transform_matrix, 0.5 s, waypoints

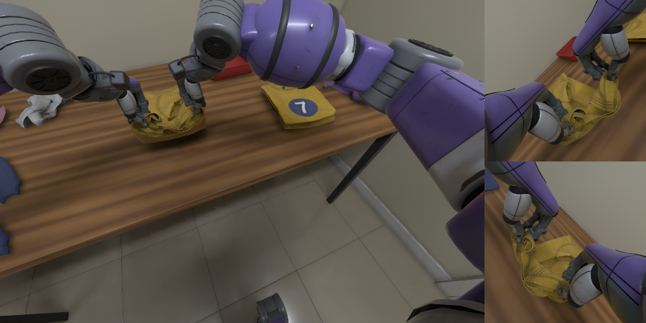R 573 -69 140, 0 1 -100, 94 34 0, 0, tips 16 44 122, 20 59 125, 4 58 124, -13 54 122. L 574 57 141, 0 0 -100, -94 34 0, 0, tips 19 -44 122, 21 -60 126, 4 -55 124, -13 -51 122. Base. Head -23 53. Camera 178 -28 434, 55 -23 -80, -38 -92 0
right matrix: -0.343 0.939 -0.003 0.573 0.939 0.343 0.006 -0.069 0.006 0.000 -1.000 0.140; gripper: 0.000; thumb: 0.016 0.044 0.122; index: 0.020 0.059 0.125; middle: 0.004 0.058 0.124; ring: -0.013 0.054 0.122
left matrix: -0.342 -0.940 0.003 0.574 -0.940 0.342 0.001 0.057 -0.002 -0.003 -1.000 0.141; gripper: 0.000; thumb: 0.019 -0.044 0.122; index: 0.021 -0.060 0.126; middle: 0.004 -0.055 0.124; ring: -0.013 -0.051 0.122
base: 0.000 0.000 0.000
head: -0.394 0.931

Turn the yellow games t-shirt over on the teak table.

right matrix: -0.343 0.939 -0.009 0.594 0.939 0.343 -0.004 -0.069 0.000 -0.010 -1.000 0.151; thumb: 0.021 0.079 0.100; index: 0.020 0.035 0.114; middle: 0.005 0.047 0.120; ring: -0.013 0.055 0.122
left matrix: -0.342 -0.940 0.000 0.594 -0.940 0.342 0.003 0.057 -0.002 0.001 -1.000 0.153; thumb: 0.022 -0.081 0.099; index: 0.019 -0.032 0.113; middle: 0.005 -0.044 0.118; ring: -0.013 -0.052 0.122
head: -0.395 0.928
